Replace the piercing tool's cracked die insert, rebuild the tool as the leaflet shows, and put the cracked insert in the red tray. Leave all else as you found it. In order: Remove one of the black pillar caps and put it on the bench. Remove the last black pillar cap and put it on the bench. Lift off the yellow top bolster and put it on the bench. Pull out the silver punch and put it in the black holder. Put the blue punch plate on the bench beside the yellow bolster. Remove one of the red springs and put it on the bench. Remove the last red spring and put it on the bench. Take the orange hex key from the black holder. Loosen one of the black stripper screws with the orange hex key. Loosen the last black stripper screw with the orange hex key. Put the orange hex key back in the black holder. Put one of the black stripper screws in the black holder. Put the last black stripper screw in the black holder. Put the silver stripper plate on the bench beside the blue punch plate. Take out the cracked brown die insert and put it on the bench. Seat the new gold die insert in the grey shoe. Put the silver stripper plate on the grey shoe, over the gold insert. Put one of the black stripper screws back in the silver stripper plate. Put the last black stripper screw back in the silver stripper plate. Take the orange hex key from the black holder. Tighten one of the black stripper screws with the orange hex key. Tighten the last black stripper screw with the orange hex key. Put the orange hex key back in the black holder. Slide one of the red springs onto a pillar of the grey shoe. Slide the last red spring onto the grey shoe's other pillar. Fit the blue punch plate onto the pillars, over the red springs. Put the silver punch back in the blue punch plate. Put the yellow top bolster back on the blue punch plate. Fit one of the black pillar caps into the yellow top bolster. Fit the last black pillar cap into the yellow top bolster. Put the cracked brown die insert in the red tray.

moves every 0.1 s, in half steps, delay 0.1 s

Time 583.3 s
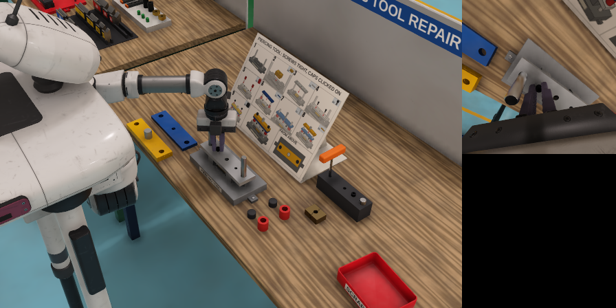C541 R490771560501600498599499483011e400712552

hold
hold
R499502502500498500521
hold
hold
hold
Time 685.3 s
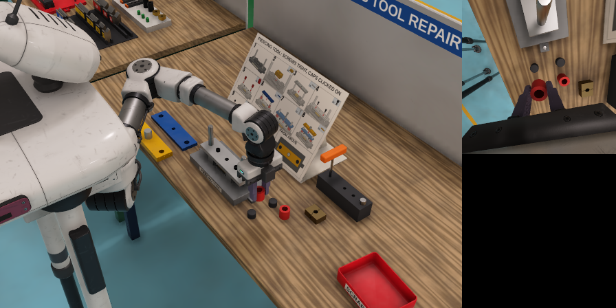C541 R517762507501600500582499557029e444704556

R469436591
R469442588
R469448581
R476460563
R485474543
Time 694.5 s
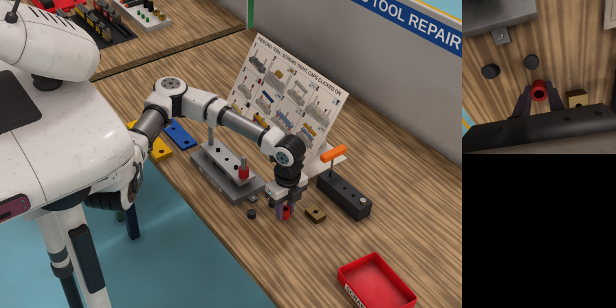C541 R536785508500600500582500557029e459716554

R499464502
R496440502
R490418510
R481406521
R469404535
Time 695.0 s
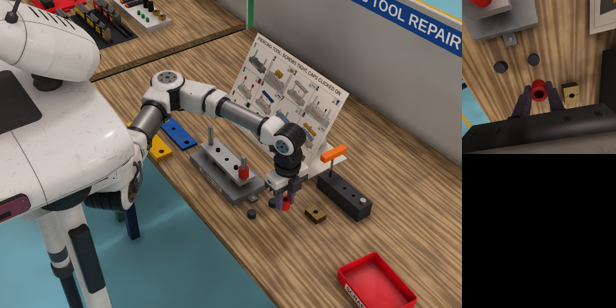C541 R535772510501600500582499557029e456708554

R457412548
R446428560
R440442570
R435456577
R433466580
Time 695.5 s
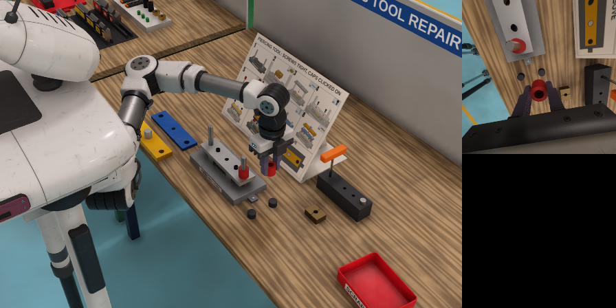C541 R523752524501600500582499557029e436700556

R429476582e409504498
R428484584e411510495
R426488583e416512491
R428488584
R428488584
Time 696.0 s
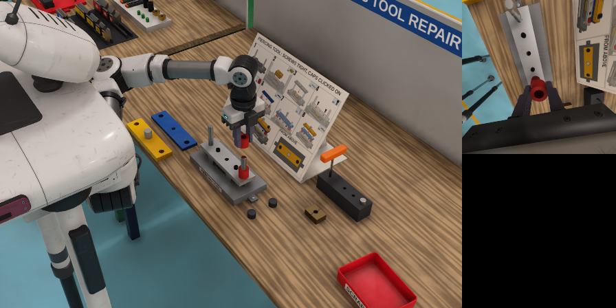C541 R506747543501600500582500557029e418702555

R428488584e425474475
R431490579e433470474
R439490572502500501500e447482478
R453494555
R467496538
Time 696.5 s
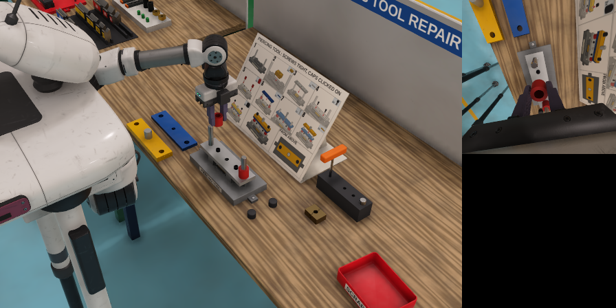C541 R487744564501600500582500557029e399699549

R482498519
R494498508
hold
hold
hold
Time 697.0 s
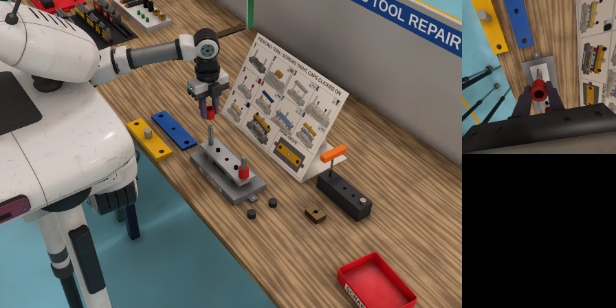C541 R484744568500600500582500557029e398699549

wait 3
R500512500
R500524500
R500538500
R502540501
R502534501
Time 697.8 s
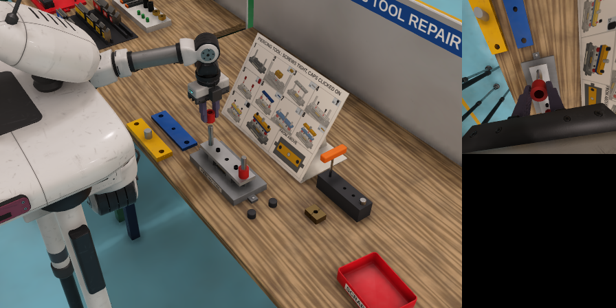C541 R484748568500600500582500557029e397701549

R502524501
R500514500
hold
hold
hold
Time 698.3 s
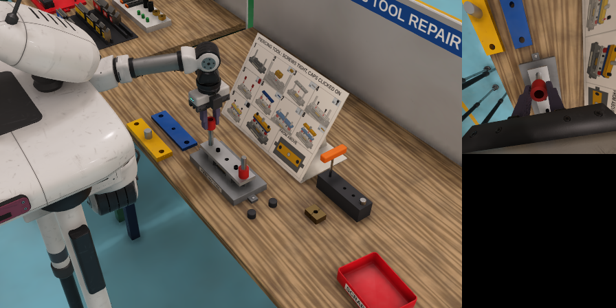C541 R484754568500600500582500557029e397704550

R500510500
R500524500
R500548500
R500562500
R500562500
R499548502
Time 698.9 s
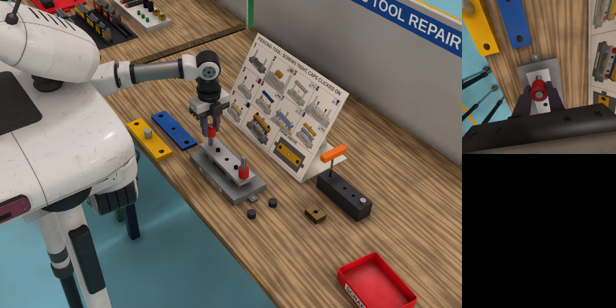C541 R484764568500600500582500557029e396710550

R499534502
R500522500
R500510500
R500504500
hold
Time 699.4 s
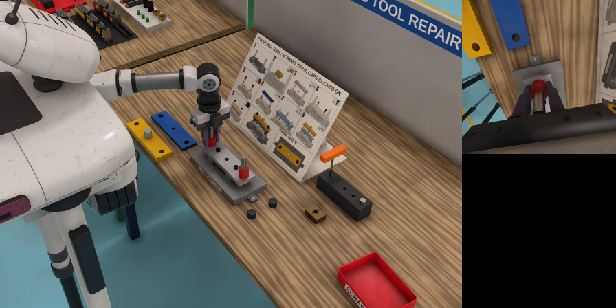C541 R484770568500600500582500557029e396712550

hold
hold
R500500500
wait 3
R500500500500500500540
R500500500500500500540
R500500500500500500540
R500500500500500500540
R500500500500500500540
R500500500500500500535
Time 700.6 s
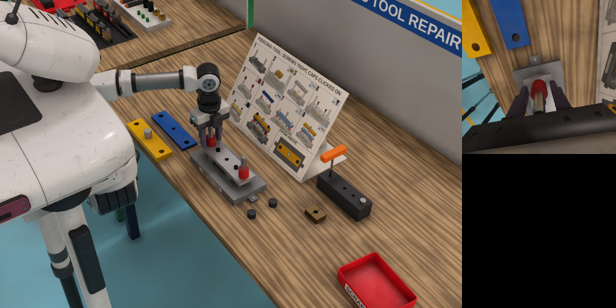C541 R484770568500600500582500557057e396712550

hold
hold
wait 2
R500496500
R500488500
R500472500
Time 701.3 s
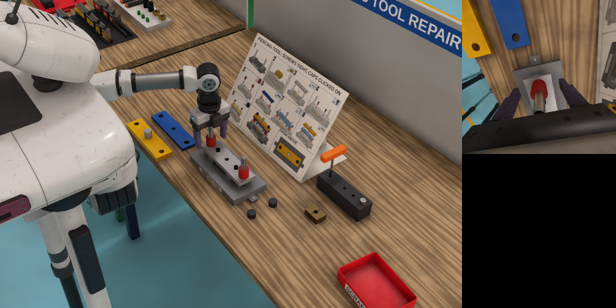C541 R484770568500600500582500557078e396712550

R499452502
R492446509
R476460525
R459486542
R444516561
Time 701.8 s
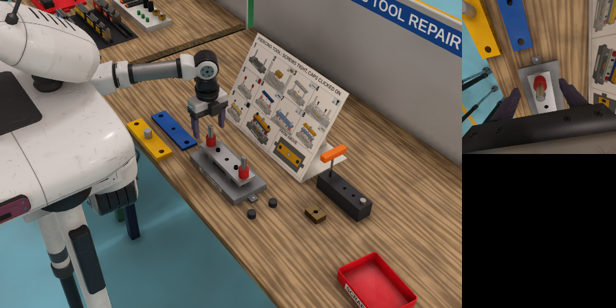C541 R482760570500600500582500557078e395707549

R434538571
R433552573
R434558571
R432560570
R434558568
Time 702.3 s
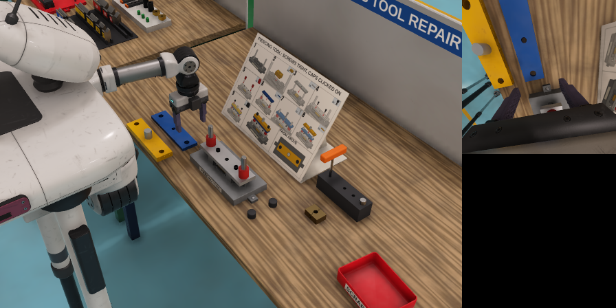C541 R465771589500600500582500557078e386714545

R443552562
R453542550
R466530535
R479518520
R492508509
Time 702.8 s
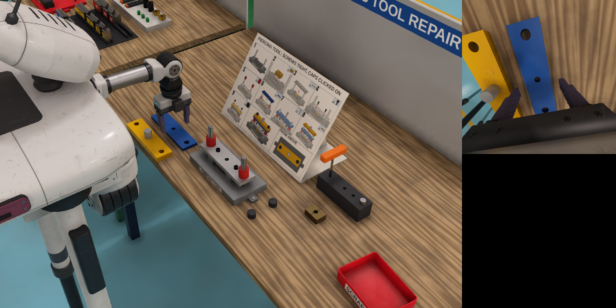C541 R452782601500600500582500557078e384718544

hold
hold
hold
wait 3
R501508503
R501518503
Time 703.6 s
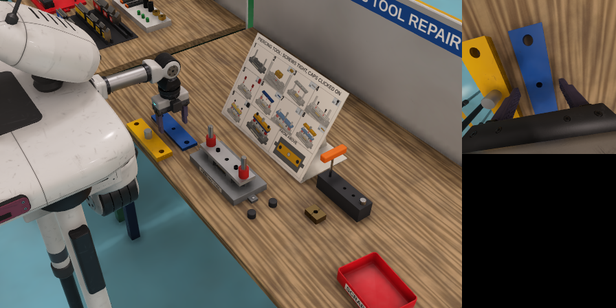C541 R452782602500600500582500557078e384719544

R501524503
R501522503
R500514500
hold
hold
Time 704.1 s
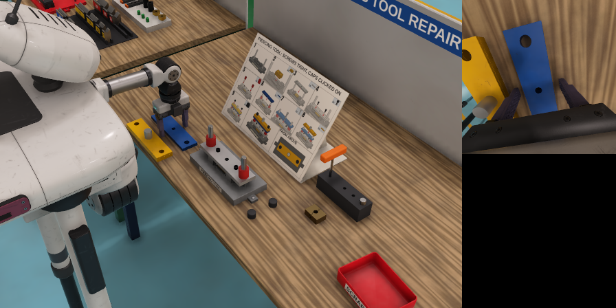C541 R452787603500600500582500557078e385721544

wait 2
R500500500500500500460
R500500500500500500460
R500500500500500500460
R500500500500500500460
R500500500500500500460
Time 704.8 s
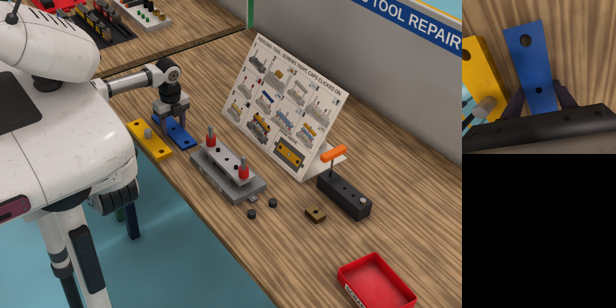C541 R452787602500600500582500557056e385721544

R500500500500500500490
R500496500500500500490
R500488500500500500490
R498474499
R498456499
R498452499
R500454500
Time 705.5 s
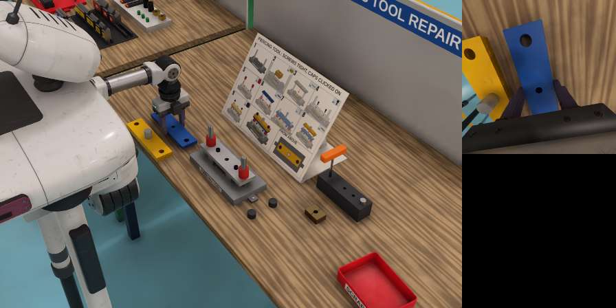C541 R452784602500600500582500557056e384719544

R502468501e501492503
hold
hold
hold
hold
hold
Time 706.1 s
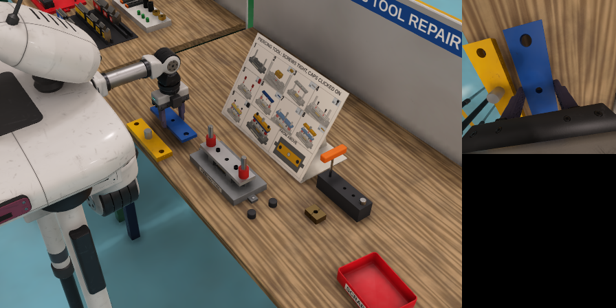C541 R452778603500600500582500557056e384717544

R498480499
R499464497
R505436493
R512416486
R525400471
R539400454
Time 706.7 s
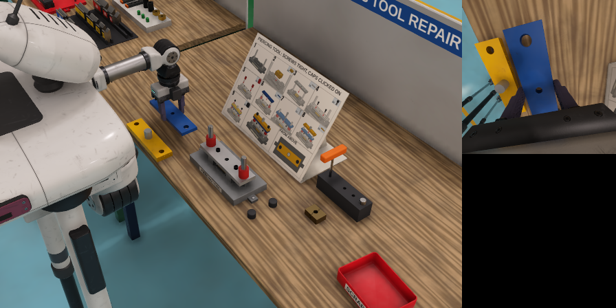C541 R453766601500600500582500557056e384709544

R553414437
R564434425
R571458415
R576474411
R578488408
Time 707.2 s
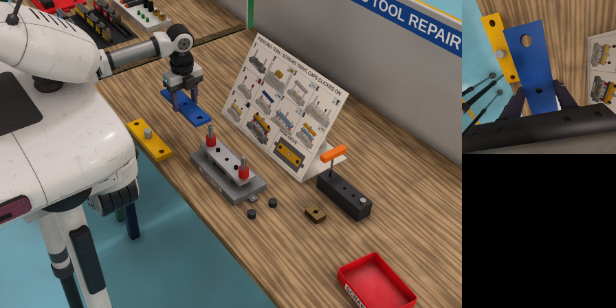C541 R468750583500600500582500557056e389701545

R578494408
R578498408
R576496411
R569498417
R563496427
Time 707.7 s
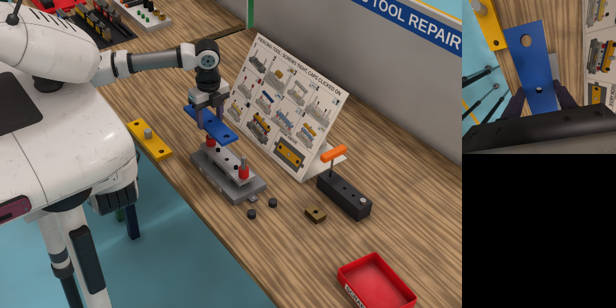C541 R488750561500600500582500557056e401698550

R545496446e545502516
R528494466e526504511
R513494485e511502505
R503494495e504498501
Re500500500
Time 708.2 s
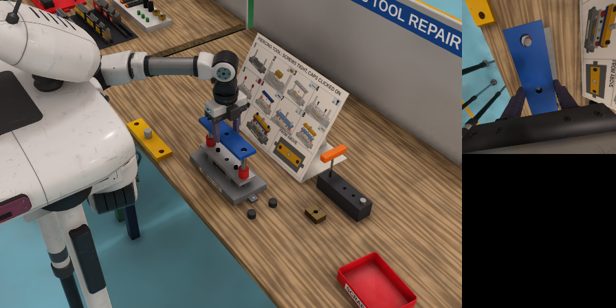C541 R496750551500600500582500557056e407698552

hold
hold
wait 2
R498504499
R498512499
R498518499
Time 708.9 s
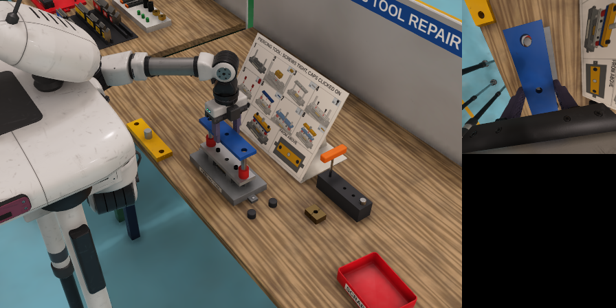C541 R496752551500600500582500557056e407699552

R498514499
R498506499
hold
hold
hold
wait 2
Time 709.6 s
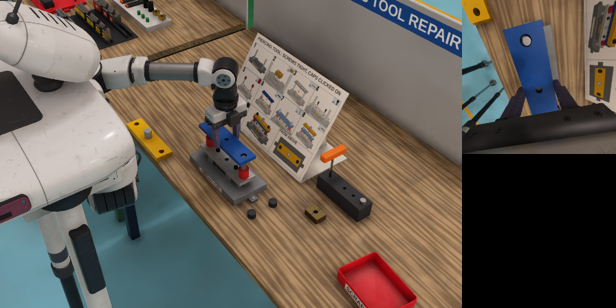C541 R496755551500600500582500557056e407701553

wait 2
R498504499
R498516499
R498528499
R500532500
R500526500
R498516499
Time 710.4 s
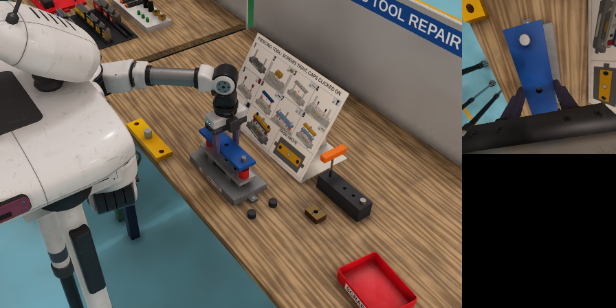C541 R496762551500600500582500557056e406704553

R498504499
hold
hold
hold
hold
R500494500
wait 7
R500500500500500500514
hold
